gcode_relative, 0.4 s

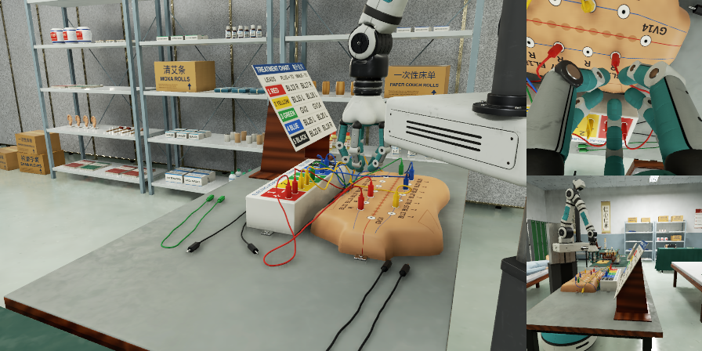R 341 137 165, 0 0 -100, -1 100 0, 26, tips 0 -21 146, 20 -7 147, 12 17 147, -13 18 147, -20 -7 147. Base. Camera -447 630 395, 91 -30 -27, -32 -95 -1

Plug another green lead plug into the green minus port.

G91 G1 X1.2 Y1.2 Z20.6 A0.0 B0.0 C0.0 S25.9
